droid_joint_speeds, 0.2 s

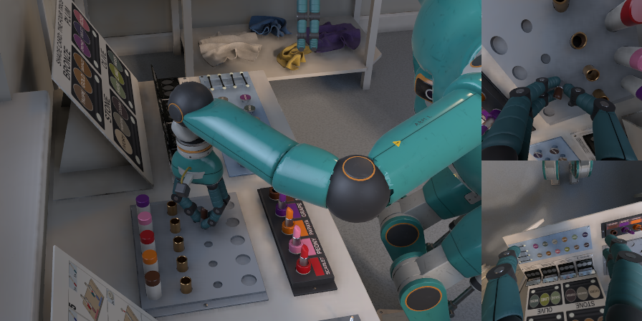R joints 137 55 -65 114 117 -100 4, 385 -49 256, 0 0 -100, 0 100 0, 126, tips 0 -75 146, 12 74 147, -12 74 147. L joints 93 63 -52 87 -98 97 24, 579 251 28, -4 1 -100, 94 -33 -4, 3, tips 0 10 145, 12 -10 147, -12 -10 147. Torso joints 316. Camera 518 1133 816, -1 -80 -60, -100 1 0

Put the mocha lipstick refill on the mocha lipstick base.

[0.00, 0.00, 0.00, 0.00, 0.00, 0.00, 0.00, 0.00, 0.000, 0.000, 0.000, 0.000, 0.000, 0.000, 0.000, 0.000, 0.000, 0.02, 0.08, 0.05, 0.25, 0.09, 0.10, 0.19, 1.00, 0.000, 0.000, 0.000, 0.000, 0.000, 0.000, 0.000, 0.000, 0.000, 0.000]
